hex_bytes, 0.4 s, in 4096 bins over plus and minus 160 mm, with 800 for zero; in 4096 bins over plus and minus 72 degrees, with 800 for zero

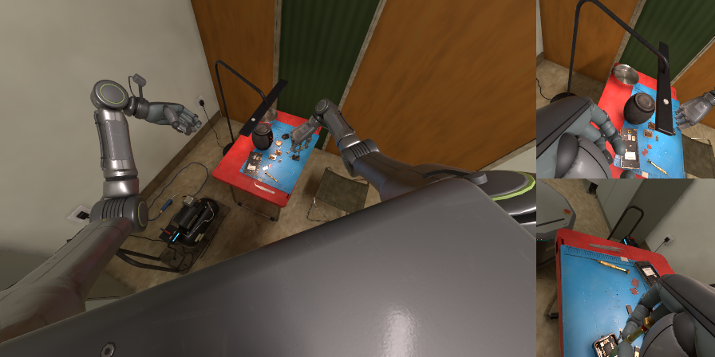R 166 743 626, 0 100 1, -92 0 -40, 0, tips 21 43 127, 22 65 130, 8 54 74, -12 52 66, -26 50 60. L -251 464 486, 74 59 -31, -7 -38 -92, 10, tips 21 -36 128, 21 -76 130, 7 -52 88, -12 -48 79, -25 -47 71. Camera 804, 0 85 52, 100 0 0

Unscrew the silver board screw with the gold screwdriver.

8057FC7FE7FE7FB7F6FFF800800800800800800800800800800800800800800800800800800800800800E8F800800800800800800800800800800800800800800800
